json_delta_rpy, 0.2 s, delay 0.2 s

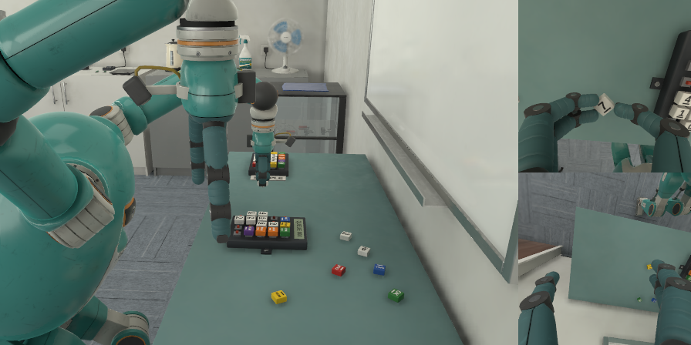R 312 -540 317, 0 0 -100, 0 100 0, 126, tips 0 -75 146, 12 74 147, -12 74 147. L 500 110 65, 0 1 -100, -21 -98 -1, 18, tips 0 20 129, 12 -15 131, -12 -15 131. Base. Camera 273 -996 512, 18 92 -35, 98 -19 0

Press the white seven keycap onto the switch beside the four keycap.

{"left": {"position": {"x": -0.6, "y": -47.8, "z": -2.8}, "rotation": {"roll": 0.2, "pitch": -0.4, "yaw": -16.0}, "grip": 0.02}}
